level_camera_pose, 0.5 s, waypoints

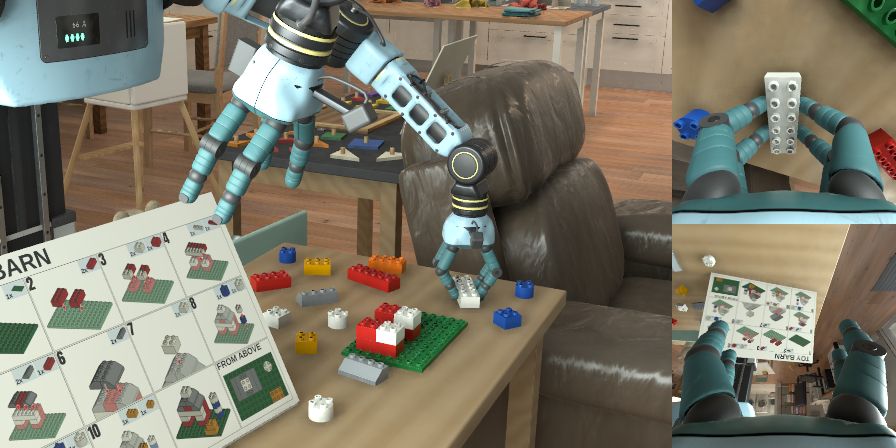R -82 245 899, -35 92 17, -43 0 -90, 112, tips 19 -66 131, 19 66 131, -19 66 131, -19 -66 131. L 224 608 1565, 0 100 1, -100 0 -2, 24, tips 18 19 130, 19 -21 130, -19 -21 130, -19 20 130. Base. Camera 626, 0 30 95, 100 -1 0
R480561475465592517457500410112t500500500i500500500m500500500r500500500 L556652641500600501400500498024t500500500i500500500m500500500r500500500 B500500500

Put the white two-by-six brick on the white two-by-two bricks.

L548639628500600501401500511010t501471485i500543472m500543472r500458472
